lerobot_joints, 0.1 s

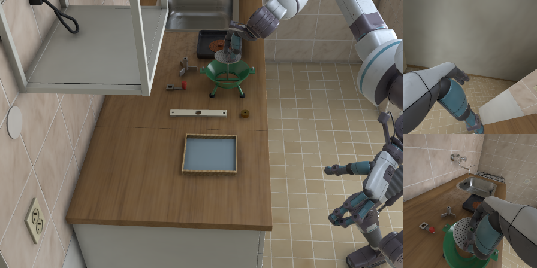R joints 48 119 -4 127 -100 97 -33, 543 -574 149, 36 -11 -93, -31 -95 -1, 7, tips 24 38 133, 27 74 136, 9 56 79. L joints 15 123 47 144 -112 75 -10, 622 199 219, 67 -46 -58, -45 -88 17, 119, tips 21 14 152, 30 -130 154, 6 -130 154. Torso joints 276. Base. Camera 1248 832 1216, -28 -67 -68, -91 41 -3
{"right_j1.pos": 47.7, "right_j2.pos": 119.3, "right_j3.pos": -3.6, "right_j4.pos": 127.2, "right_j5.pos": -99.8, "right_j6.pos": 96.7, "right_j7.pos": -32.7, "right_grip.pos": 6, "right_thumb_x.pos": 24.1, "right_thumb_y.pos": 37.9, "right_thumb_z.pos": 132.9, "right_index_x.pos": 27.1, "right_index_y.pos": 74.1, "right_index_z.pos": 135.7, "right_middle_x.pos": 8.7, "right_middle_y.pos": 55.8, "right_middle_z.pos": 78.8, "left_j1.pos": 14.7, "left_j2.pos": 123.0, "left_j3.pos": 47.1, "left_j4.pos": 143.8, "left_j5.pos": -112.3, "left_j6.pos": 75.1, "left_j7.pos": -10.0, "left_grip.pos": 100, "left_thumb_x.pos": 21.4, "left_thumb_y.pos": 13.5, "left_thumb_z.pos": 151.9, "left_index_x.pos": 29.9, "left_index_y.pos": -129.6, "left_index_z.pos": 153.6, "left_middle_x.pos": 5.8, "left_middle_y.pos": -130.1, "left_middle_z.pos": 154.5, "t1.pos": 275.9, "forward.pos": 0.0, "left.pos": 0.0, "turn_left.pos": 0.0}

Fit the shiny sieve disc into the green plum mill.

{"right_j1.pos": 47.2, "right_j2.pos": 120.0, "right_j3.pos": -4.3, "right_j4.pos": 127.0, "right_j5.pos": -99.6, "right_j6.pos": 96.9, "right_j7.pos": -31.1, "right_grip.pos": 0, "right_thumb_x.pos": 25.2, "right_thumb_y.pos": 47.0, "right_thumb_z.pos": 129.4, "right_index_x.pos": 28.7, "right_index_y.pos": 64.6, "right_index_z.pos": 131.1, "right_middle_x.pos": 8.7, "right_middle_y.pos": 55.3, "right_middle_z.pos": 79.6, "left_j1.pos": 14.7, "left_j2.pos": 123.2, "left_j3.pos": 47.1, "left_j4.pos": 143.7, "left_j5.pos": -112.3, "left_j6.pos": 75.2, "left_j7.pos": -10.0, "left_grip.pos": 100, "left_thumb_x.pos": 21.4, "left_thumb_y.pos": 13.5, "left_thumb_z.pos": 151.9, "left_index_x.pos": 29.9, "left_index_y.pos": -129.6, "left_index_z.pos": 153.6, "left_middle_x.pos": 5.8, "left_middle_y.pos": -130.1, "left_middle_z.pos": 154.5, "t1.pos": 275.4, "forward.pos": -0.1, "left.pos": 0.2, "turn_left.pos": 0.0}
